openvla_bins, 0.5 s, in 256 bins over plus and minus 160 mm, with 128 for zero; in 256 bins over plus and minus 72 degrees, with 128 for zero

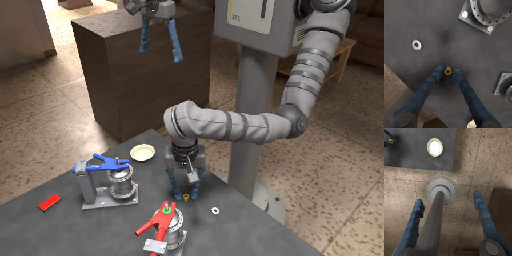R -99 -235 937, 0 80 60, -84 -33 44, 124. L -17 184 829, 0 80 60, -100 3 -3, 24. Camera 1440, 0 -80 -60

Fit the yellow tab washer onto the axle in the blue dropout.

128 128 128 128 128 128 255 128 128 128 128 128 128 37
